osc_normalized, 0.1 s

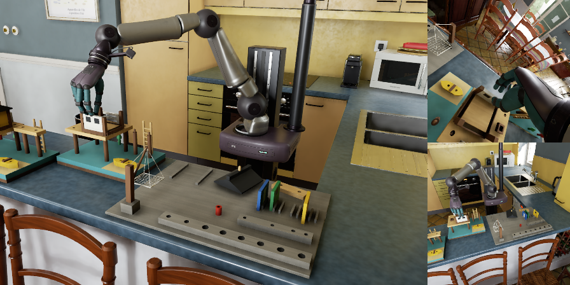R 543 -353 195, 1 -2 -100, 100 5 0, 17, tips 15 31 124, 24 63 125, 6 63 125, -10 41 65, -22 39 58. Base. Camera 1315 393 496, -85 -37 -36, -41 91 3

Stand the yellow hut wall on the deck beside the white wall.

[0.044, 0.110, 0.021, 0.000, 0.000, -0.068, 0.54, 0.000, 0.000, 0.000, 0.000, 0.000, 0.000, 0.000, 0.000, 0.000, 0.000, 0.000, 0.000, 0.000, 0.000, 0.000, 0.000, 0.000, 0.000]
